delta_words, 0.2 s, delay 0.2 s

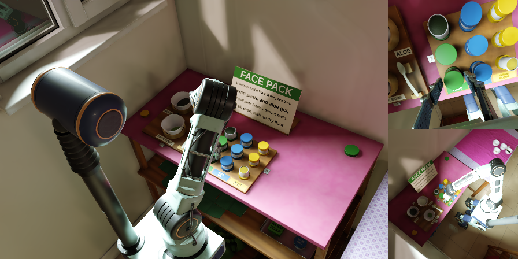R -84 1097 924, 1 100 0, 78 -1 -63, 63. Base. Camera 1146, -10 72 69, 99 13 0

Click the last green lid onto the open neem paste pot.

R right 49 up 29 near 2 tipaway 1 tipright 1 open 11 B500500500
